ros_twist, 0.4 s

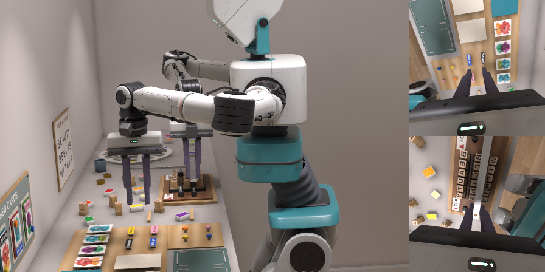R 272 13 898, 0 -1 -100, -98 -18 0, 18. L 359 380 942, 0 0 -100, 99 15 0, 31. Base. Camera 24 1797 1422, 11 -97 -22, -99 -11 -4

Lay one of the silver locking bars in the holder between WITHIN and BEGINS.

right_twist: {linear: {x: -0.001, y: 0.012, z: -0.006}, angular: {x: 0.00, y: 0.00, z: -0.07}}
right_gripper: {position: 0.009}
left_twist: {linear: {x: 0.000, y: 0.000, z: 0.000}, angular: {x: 0.00, y: 0.00, z: 0.00}}
left_gripper: {position: 0.031}
cmd_vel: {linear: {x: 0.000, y: 0.000}, angular: {z: 0.000}}
